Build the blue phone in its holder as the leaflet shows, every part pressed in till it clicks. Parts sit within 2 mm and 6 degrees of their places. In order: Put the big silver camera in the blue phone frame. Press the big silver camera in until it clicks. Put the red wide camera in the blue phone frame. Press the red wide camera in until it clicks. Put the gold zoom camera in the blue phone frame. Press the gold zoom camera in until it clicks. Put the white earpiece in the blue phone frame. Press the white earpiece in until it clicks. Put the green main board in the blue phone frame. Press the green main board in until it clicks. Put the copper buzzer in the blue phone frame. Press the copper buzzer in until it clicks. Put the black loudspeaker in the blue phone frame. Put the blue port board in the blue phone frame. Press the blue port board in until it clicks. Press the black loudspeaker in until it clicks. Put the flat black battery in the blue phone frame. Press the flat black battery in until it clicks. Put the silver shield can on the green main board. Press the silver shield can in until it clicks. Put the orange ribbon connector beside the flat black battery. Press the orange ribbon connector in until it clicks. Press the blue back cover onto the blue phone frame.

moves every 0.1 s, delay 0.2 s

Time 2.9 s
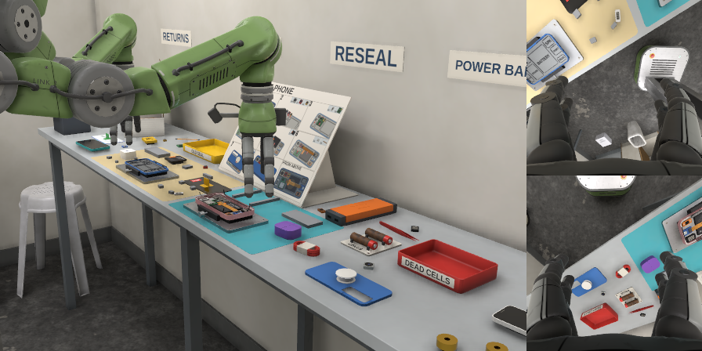C516 R492575515500600500495500600126t518426647i518574647m482574647r482426647e430528472 L408575616500600500505500400126t518574647i518426647m482426647r482574647e388532544

R499499499 L499499499
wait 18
B500501504
B501504514
B503509529
B504513542
B505516554
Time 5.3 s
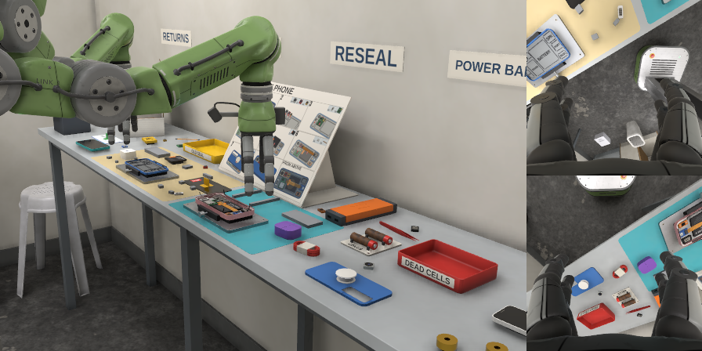C516 R491575521500600500490500600126t518426647i518574647m482574647r482426647e431528476 L403574618500600500509500400126t518574647i518426647m482426647r482574647e386532547

B505519563
B505521570
B505523573
B506522574
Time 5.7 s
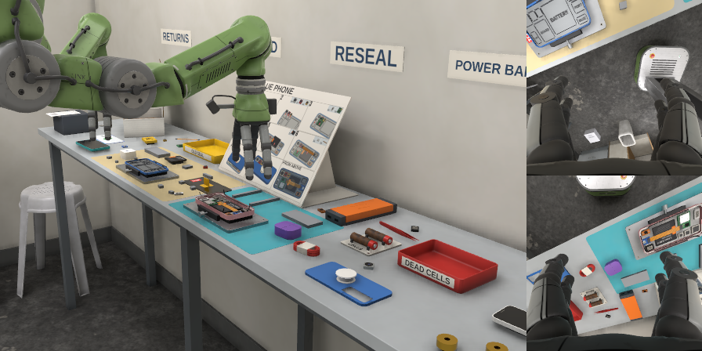C516 R486575551500600500472500596126t518426647i518574647m482574647r482426647e435528496 L382575631500600500527500404126t518574647i518426647m482426647r482574647e378532557

B506521572
B505520567
B504518558
B504514547
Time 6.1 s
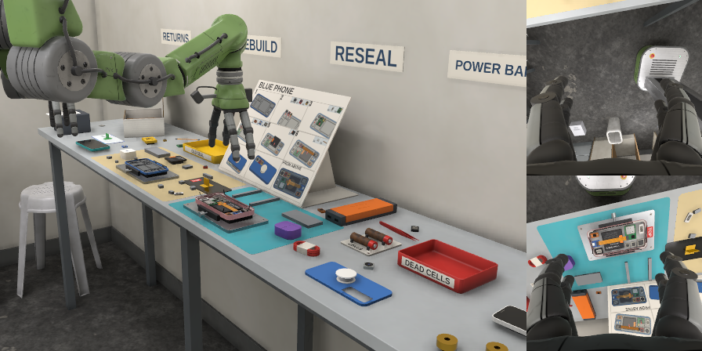C516 R471575587500600500451500587126t518426647i518574647m482574647r482426647e435528519 L351575640500600500549500413126t518574647i518426647m482426647r482574647e366532566

B503510535
B502506521
hold
hold
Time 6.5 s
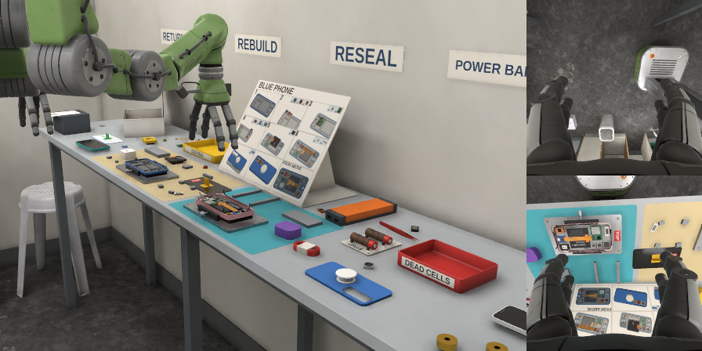C516 R463575600500600499443501582126t518426647i518574647m482574647r482426647e433528530 L338575642500600500557500418126t518574647i518426647m482426647r482574647e359532570

hold
hold
hold
hold
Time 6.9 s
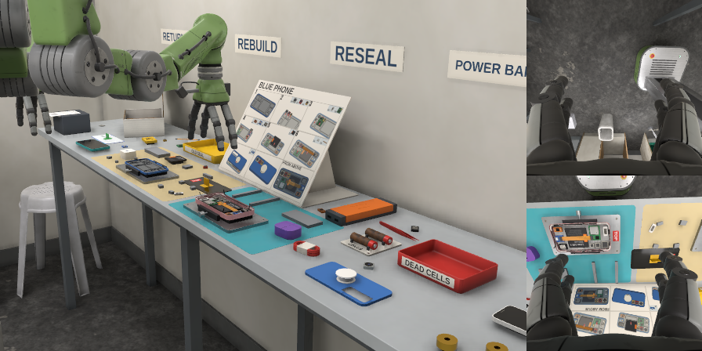C516 R464575599500600500443500582126t518426647i518574647m482574647r482426647e433528530 L339575641500600500557500418126t518574647i518426647m482426647r482574647e359532570

R499503499e500503500 L499503499e500503500
R500510498e500511500 L500510498e500511500
R501518498e500519500 L500517498e500518500
R501522498e500522500 L501521498e500522500
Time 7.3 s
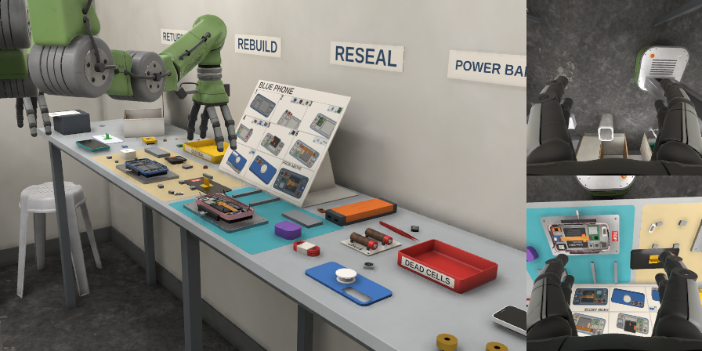C516 R463577600500600500443500582126t518426647i518574647m482574647r482426647e433530530 L338577642500600500557500418126t518574647i518426647m482426647r482574647e359534570

R500522499e500522500 L500522499e500523500
R499518499e500520501 L500519499e500520501
R499510499e500513501 L499511499e500512501
hold
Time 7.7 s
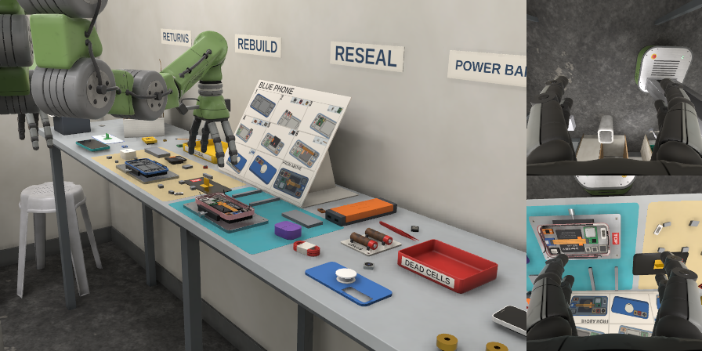C516 R463586599500600500443500582126t518426647i518574647m482574647r482426647e433539530 L339587641500600500557500418126t518574647i518426647m482426647r482574647e359543570

hold
R500500498
hold
hold
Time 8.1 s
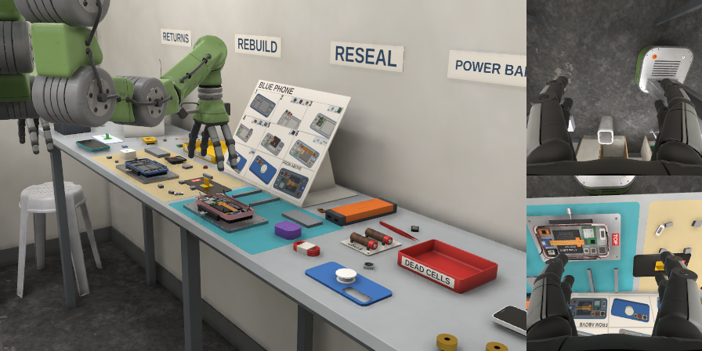C516 R463587599500600500443500582126t518426647i518574647m482574647r482426647e433540530 L339587641500600500557500418126t518574647i518426647m482426647r482574647e359544570

R508499488500498500500t500505500i500495500m500495500r500505500 L500509507t500494500i500506500m500506500r500494500
R518499477499495501500t500511500i500489500m500489500r500511500 L501520515t500489500i500511500m500511500r500489500
R524500468499493502500t500511500i500489500m500489500r500511500 L501525519t500489500i500511500m500511500r500488500
R528500464499492501500t500509499i500489499m500489499r500511499 L501526520t500491500i500511500m500511500r500489500
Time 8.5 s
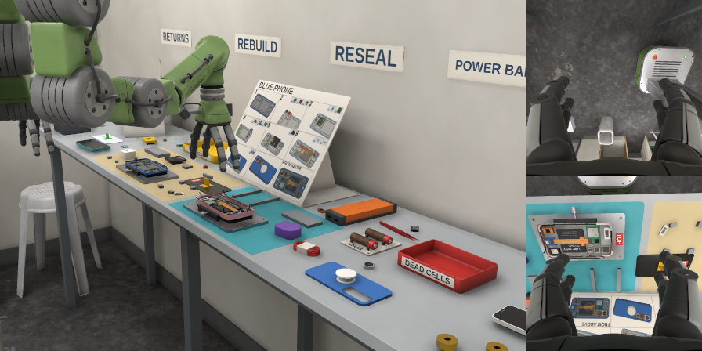C516 R468587593499600499439500579115t518435647i518565647m482565647r482435647e434540528 L339593646500600499557499418115t518565647i518435647m482435647r482565647e358547573

R529500463499492501500t500506500i500489500m500489500r500511500 L501523518t500494500i500511500m500511500r500489500
R529499463498491501500t500505500i500489500m500489500r500511500 L500517514t500495500i500511500m500511500r500489500
R529499463498491501500t500506500i500488500m500488500r500512500 L500509507t500495500i500511500m500511500r500489500
R529500463498492501500t500507500i500489497m500489497r500511497 Lt500493499i500511497m500511497r500489497
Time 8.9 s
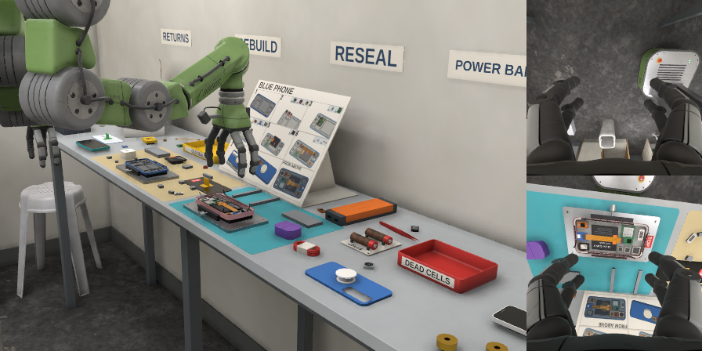C516 R479587580497600498431500572095t518442647i518553647m482553647r482447647e436540520 L339602653500600499557499418095t518557647i518447647m482447647r482553647e357551579

R529500463498492501500t500508500i500489492m500489492r500511492 L500499499t500492500i500511493m500511493r500489493
R529499463498492501500t500508500i500487486m500487486r500513486 Lt500491500i500512487m500512487r500488487
R529499463498492500500t500509497i500488487m500488487r500512487e508491489 Lt500491497i500512487m500512487r500488487e500501500
R529500463498492500500t500509493i500489492m500489492r500511492 Lt500491493i500511491m500511491r500489491
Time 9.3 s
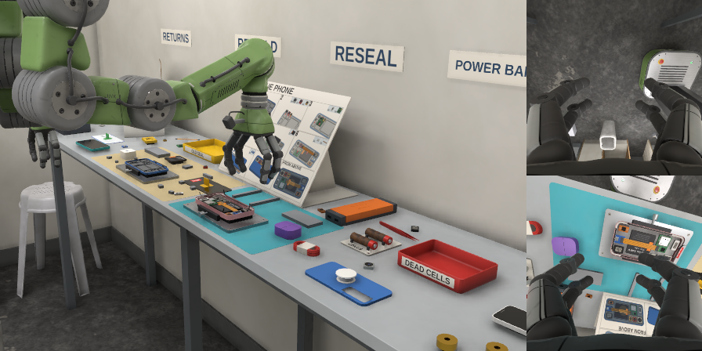C516 R493587562496600495421499562065t518454647i518534636m482534636r482466636e440538514 L339602653500600500557500418066t518546647i518464637m482464637r482535637e357551580

R529499464498492501500t500509490i500490497m500490497r500510497 Lt500491490i500504496m500504496r500497496
R529499464498492501500t500512487i500494499m500494499r500506499 Lt500489487i500502499m500502499r500498499
R529499464498492500500t500511491i500495500m500495500r500505500 Lt500490491i500503500m500503500r500497500
R529499464498491500500t500508495i500496500m500496500r500504500 Lt500492495
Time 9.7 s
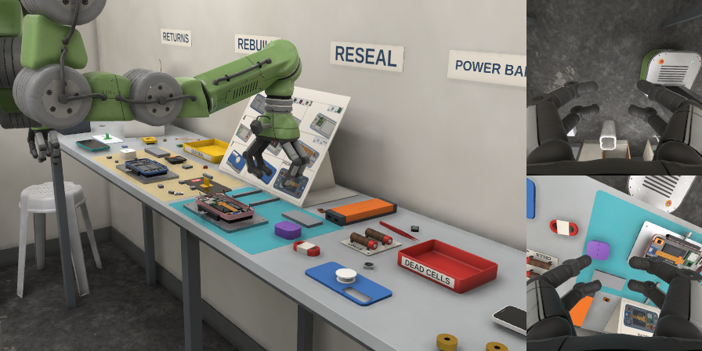C516 R504587548495600493415499553043t518466636i518524631m482524631r482476631e444534510 L339602653500600500557500418047t518534636i518471631m482471631r482529631e357551580

R529499464499491500500t500506499 Lt500498502i500505498m500505498r500495498
R529500464498492500500t500505500 Lt500493500i500519492m500519492r500482492
R529500464498492500500 Lt500502499i500500501m500500501r500500501
R529499465498492500500t500505498i500496498m500496498r500504498 Lt500498498i500497502m500497502r500503502
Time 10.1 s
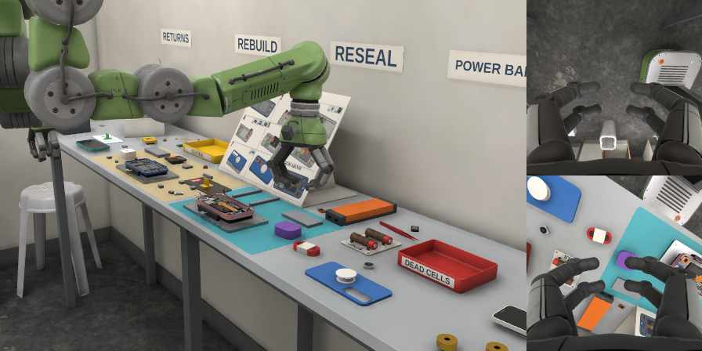C516 R517587533495599490409499542029t518476631i518521631m482521631r482479631e451532507 L339602653500600500557500418031t518526633i518480628m482480628r482521628e357551580

R527503466498493500500t500502500i500499500m500499500r500501500 Lt500501499i500491503m500491503r500509503
R525506468499494500500t500502499i500496499m500496499r500504499 Lr500504501
R521511473499496500500t500500501i500502501m500502501r500498501
R518514478499498499500e512502494
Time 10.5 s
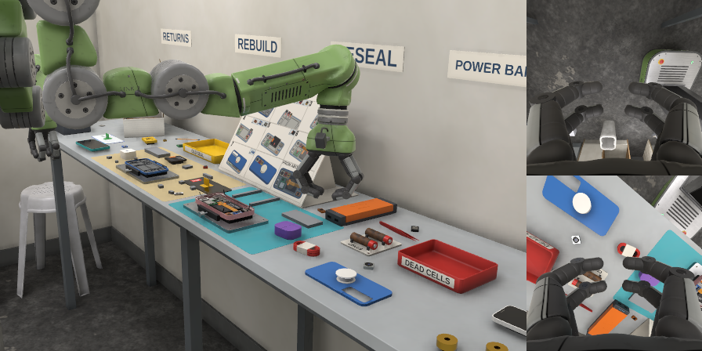C516 R529588518495599488405499532023t518479630i518518630m482518630r482482630e458530503 L339602653500600500557500418034t518526631i518476630m482476630r482524630e357551580

R514517481e510504495
R513519482e509505495
R512520483
R513520484
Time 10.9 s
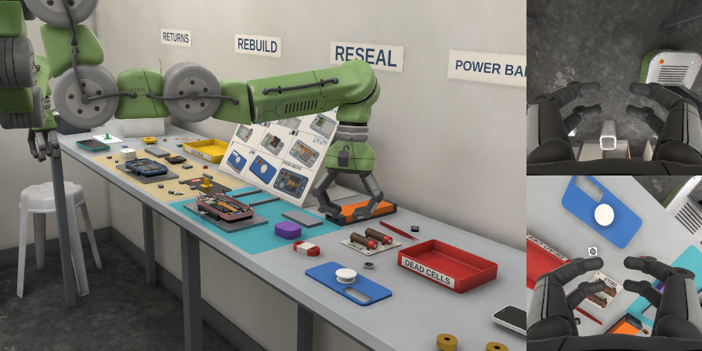C516 R536596509495599487405499530025t518479631i518520631m482520631r482480631e464532501 L339602653500600500557500418035t518526630i518475630m482475630r482525631e357552580

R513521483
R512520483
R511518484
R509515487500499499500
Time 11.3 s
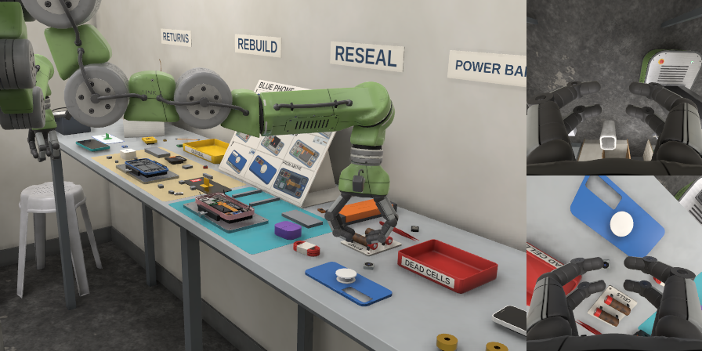C516 R542605502495599487405499530025t518479631i518520631m482520631r482480631e469534499 L339602653500600500557500418035t518526630i518475630m482475630r482525631e357552580

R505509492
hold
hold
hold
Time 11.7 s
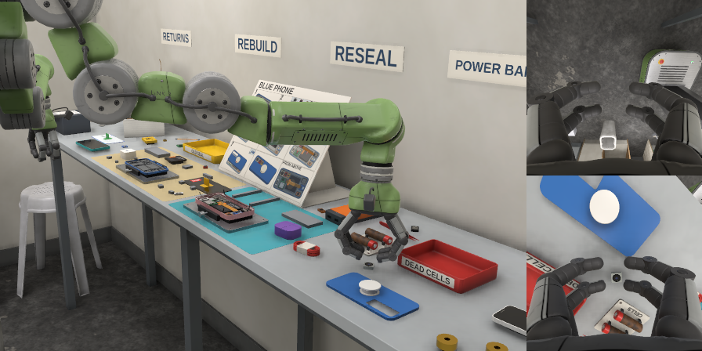C516 R545609499496599487404500529025t518479631i518520631m482520631r482480631e472535497 L339602653500600500557500418035t518526630i518475630m482475630r482525631e357552580

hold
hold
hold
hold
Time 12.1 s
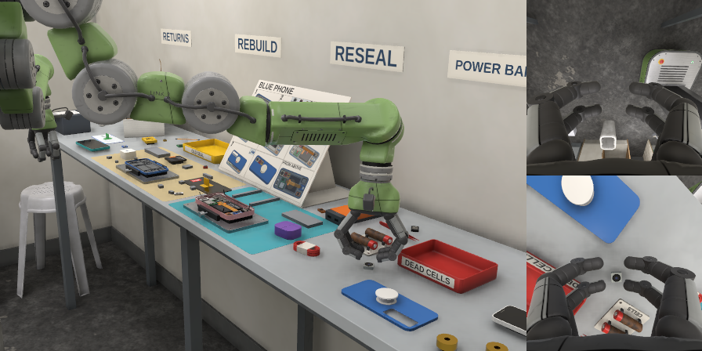C516 R545609499496599487404500529025t518479631i518520631m482520631r482480631e471535497 L339602653500600500557500418035t518526630i518475630m482475630r482525631e357552580

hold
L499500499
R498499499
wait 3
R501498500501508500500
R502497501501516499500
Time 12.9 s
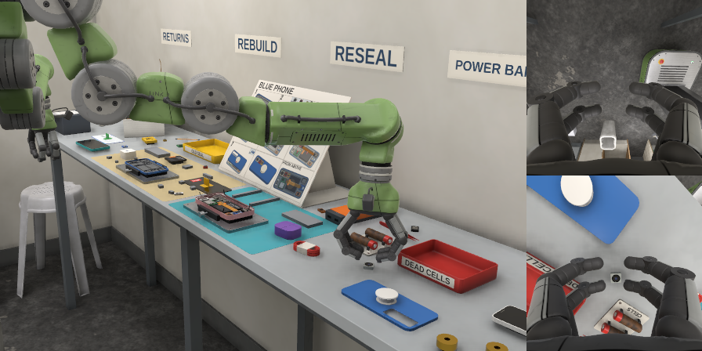C516 R544609499496599487404500529025t518479631i518520631m482520631r482480631e471535497 L339602653500600500557500418035t518526630i518475630m482475630r482525631e357552579

R503496501502522499500
R504495500502526499500
R503495499502528499500
R503496499502528498500
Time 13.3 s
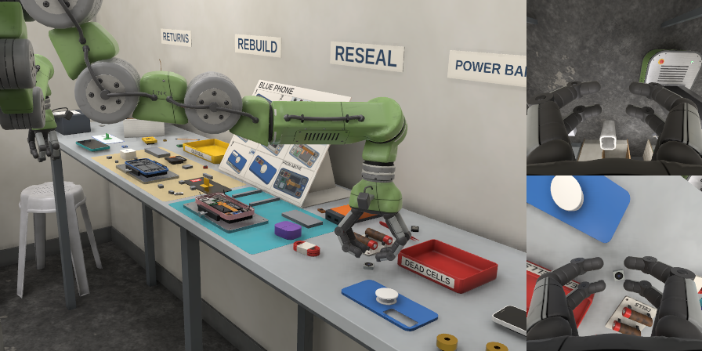C516 R546608499493599491418500557025t518479631i518520631m482520631r482480631e474535497 L339602653500600500557500418035t518526630i518475630m482475630r482525631e357552579

R503496500502527498500
R502496500502527498500
R502495499501527498500
R501496498501528498500
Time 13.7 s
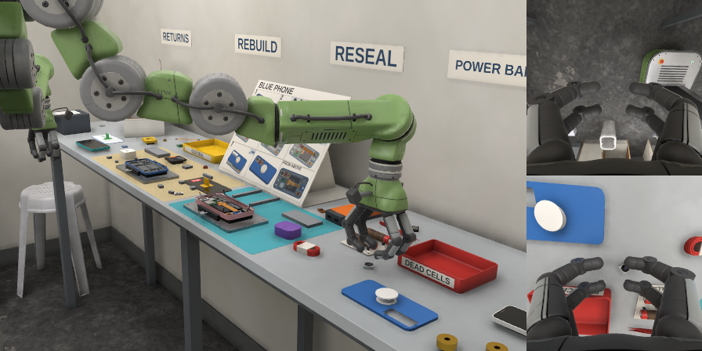C516 R547607499493600495443500582025t518479631i518520631m482520631r482480631e475536495 L339602653500600500557500418035t518526630i518475630m482475630r482525631e357552579

R501496498501528497500
R500498497501528497500
R500498497500530497500e495504498
R499498497500533497500
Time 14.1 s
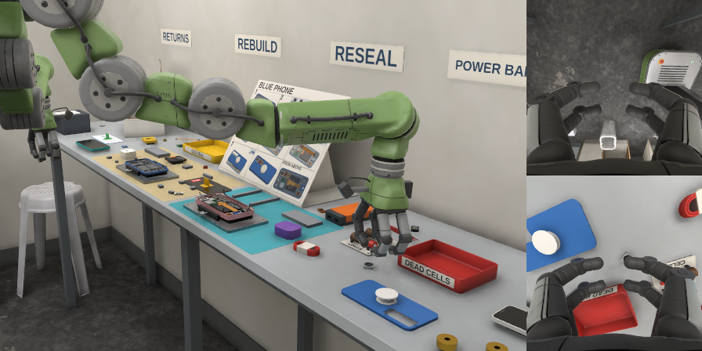C516 R548605499496600499482500598025t518479631i518520631m482520631r482480631e474538494 L339602653500600500557500418035t518526630i518475630m482475630r482525631e357552579

R499498497500534497500
R498499496499533497500
R497499496499533497500
R497499497499534497500
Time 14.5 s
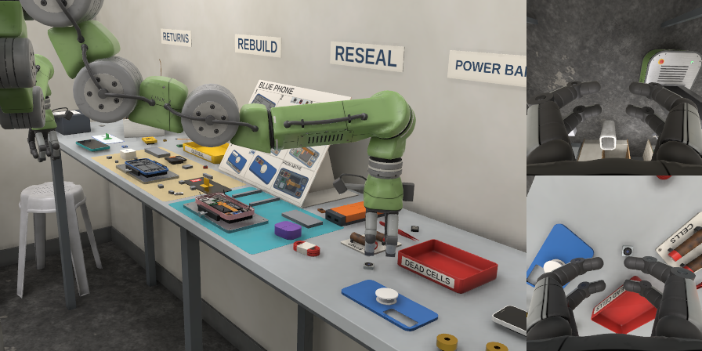C516 R548605498500600500530500595025t518479631i518520631m482520631r482480631e471541493 L339602653500600500557500418035t518526630i518475630m482475630r482525631e357552579

R497498497498534498500
R496499498498533498500
R495499498498533498500
R495499499498534498500
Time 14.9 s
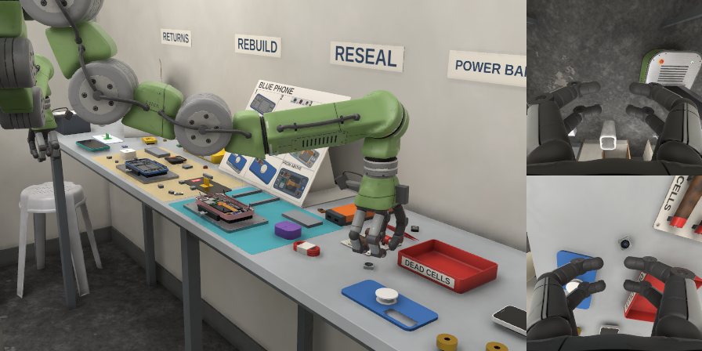C516 R547604496503600497572500569025t518479631i518520631m482520631r482480631e468545494 L339602653500600500557500418035t518526630i518475630m482475630r482525631e357552579

R495499500497534499500
R494499500497534499500
R494499500497534499500
R495499501497533500500
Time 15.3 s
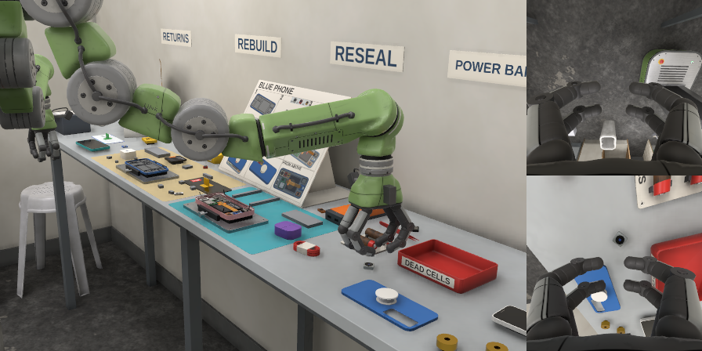C516 R545605496502600492597500526025t518479631i518520631m482520631r482480631e467547495 L339602653500600500557500418035t518526630i518475630m482475630r482525631e357552579

R496501503497530500500
R497503505498525500500
R498510508499515501500
R500513510
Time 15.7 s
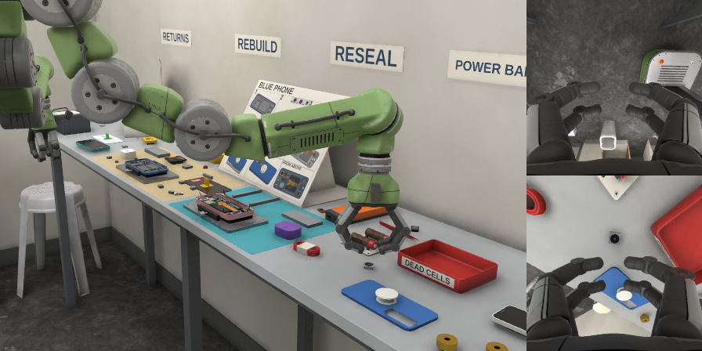C516 R544605497498599487598500479025t518479631i518520631m482520631r482480631e469547496 L339602653500600500557500418035t518526630i518475630m482475630r482525631e357552579

R500510507500501500500
hold
hold
hold
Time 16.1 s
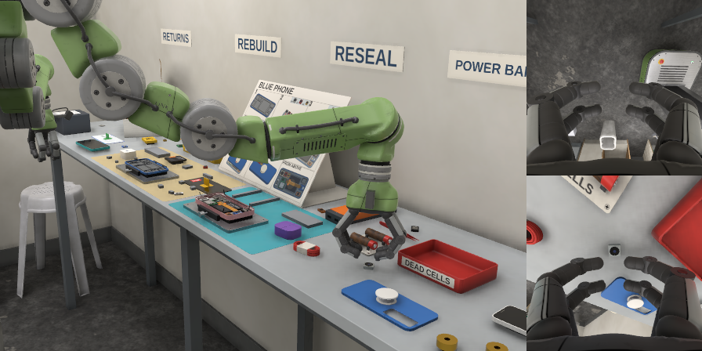C516 R544609500495599487595501470025t518479631i518520631m482520631r482480631e470547498 L339602653500600500557500418035t518526630i518475630m482475630r482525631e357552579

hold
hold
R500508499500499499500
R500516498500498499500
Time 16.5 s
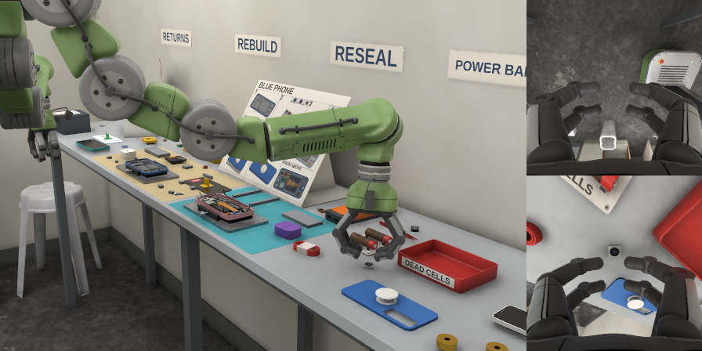C516 R544609500496599487596500471025t518479631i518520631m482520631r482480631e470547498 L339602653500600500557500418035t518526630i518475630m482475630r482525631e357552579

R499517499
R499512499
R499507499
hold
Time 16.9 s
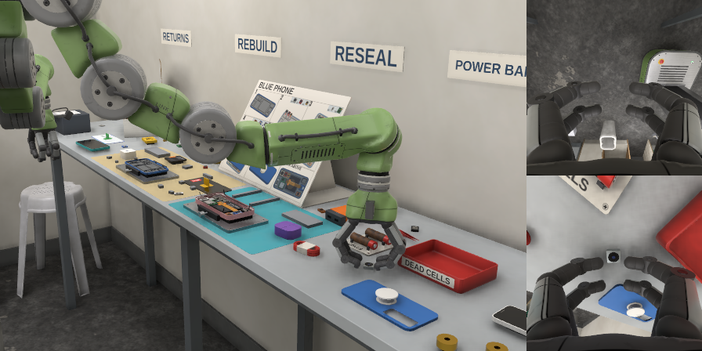C516 R544616500496599487596500472025t518479631i518520631m482520631r482480631e470549498 L339602653500600500557500418035t518526630i518475630m482475630r482525631e357552579

hold
Rt500504500i500497500m500497500r500503500
Rt500506500i500495500m500495500r500505500
Ri500495500m500495500r500505500 L499499499
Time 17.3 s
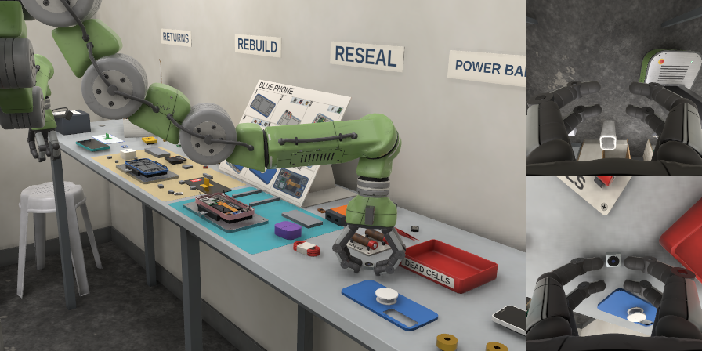C516 R544616500497599487596500472022t518482631i518519631m482519631r482481631e470549498 L339602653500600500557500418035t518526630i518475630m482475630r482525631e357552579

Rt500503500i500495500m500495500r500505500
Rt500498500i500499500m500499500r500501500
Rt500500498i500496498m500497498r500503498 L499500500
Rt500503497i500493496m500495496r500505496
Rt500505497i500493496m500494496r500506496
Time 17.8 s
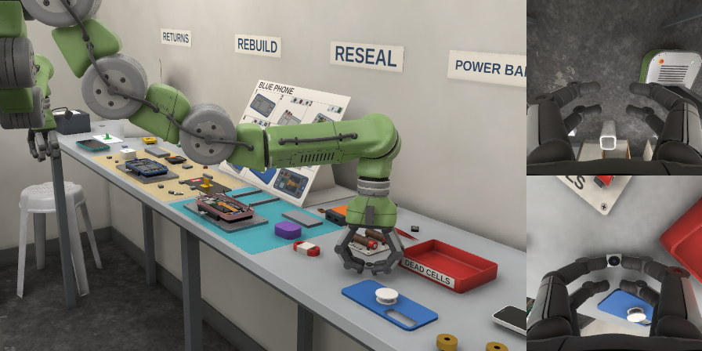C516 R544616499497599487596499472017t518483631i518516631m482515631r482485631e470549497 L339602653500600500557500418035t518526630i518475630m482475630r482525631e357552579

R499498500t500504498
R499493500t500506498i500493497m500496499r500504499
R499488500i500492497
R499479500m500497500r500503500
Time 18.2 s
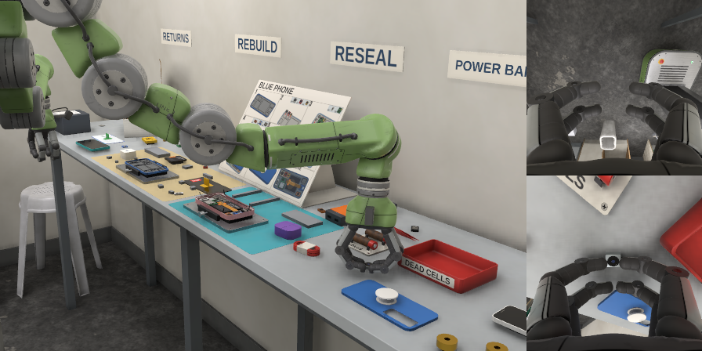C516 R544616500497599487596500472014t518484629i518514629m482509627r482491627e470549498 L339602653500600500557500418035t518526630i518475630m482475630r482525631e357552579

R499471499t500506498i500490496
R499470499
R499475499
R500484500
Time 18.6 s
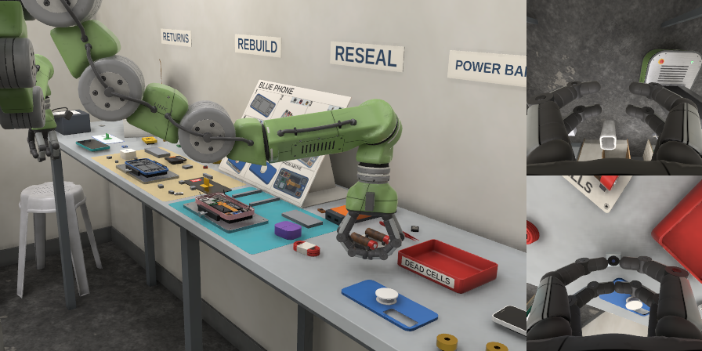C516 R544607499497599487596499472013t518485630i518514631m482507627r482493627e469547497 L339602653500600500557500418035t518526630i518475630m482475630r482525631e357552579

hold
Ri500492497m500499500r500501500
Rt500505497i500493497e501495500 Le500501500
hold
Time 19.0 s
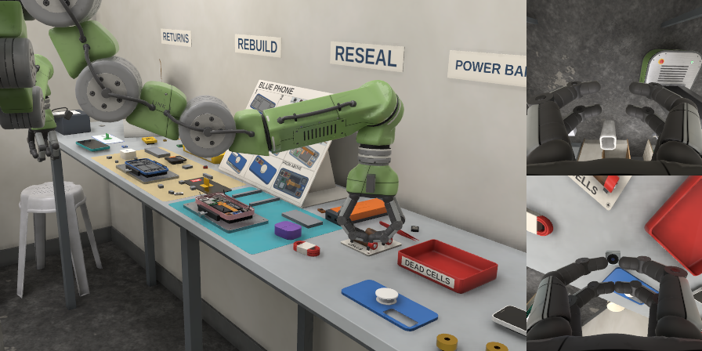C516 R544601500497599487596499472013t518485631i518514631m482507627r482493627e470545498 L339602653500600500557500418035t518526630i518475630m482475630r482525631e357552579

Ri500494497m500500501r500500501
Rt500504498m500501501r500499501
Ri500495498
R495496504500498500500t500503498i500496498m500502501r500498501
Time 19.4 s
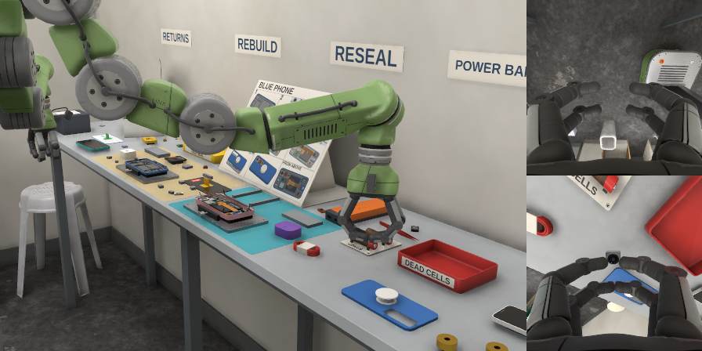C516 R544601500497599487596500472013t518485631i518514631m482507628r482493628e470544498 L339602653500600500557500418035t518526630i518475630m482475630r482525631e357552579

R486491512500495500500
R476489522500492500500
R467491531500490500500
R461494537500488500500t500504497i500495497m500499499r500501499
